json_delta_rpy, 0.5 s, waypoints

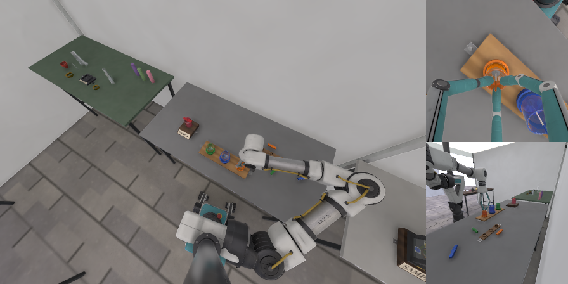R 429 -70 87, 0 0 -100, 0 100 0, 12, tips 0 -13 199, 10 6 200, -10 5 200. Base. Camera 137 13 942, 40 14 -91, 33 -95 0

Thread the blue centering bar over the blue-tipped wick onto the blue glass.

{"arm": {"position": {"x": -0.2, "y": -1.0, "z": 17.3}, "grip": 0.09, "thumb": {"thumb_x": 0.0, "thumb_y": -1.3, "thumb_z": 0.0}, "index": {"index_x": 2.3, "index_y": 1.4, "index_z": 0.0}, "middle": {"middle_x": -2.3, "middle_y": 1.3, "middle_z": 0.0}}, "base": {"forward": 0.0, "left": 0.1, "turn_left": 0.0}}
